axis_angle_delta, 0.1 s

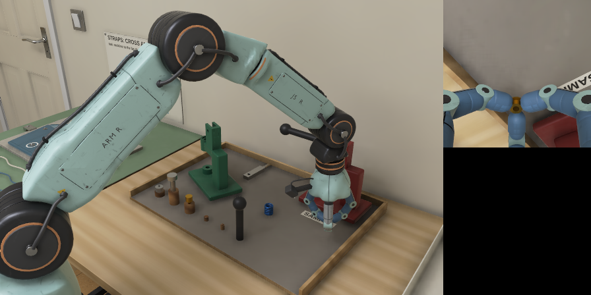R 487 -286 56, 8 -4 -100, 93 36 6, 11, tips 0 -14 133, 11 6 133, -12 6 133. Base. Camera -285 -564 653, 71 54 -45, 59 -81 -3

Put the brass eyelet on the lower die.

position: -0.2 1.1 4.0; rotation: -0.47 -0.85 0.22 11.3; gripper: 0.0; thumb: 0.0 0.3 -0.2; index: -0.5 -0.3 -0.4; middle: 0.5 -0.2 -0.3
base: 0.0 0.0 0.0
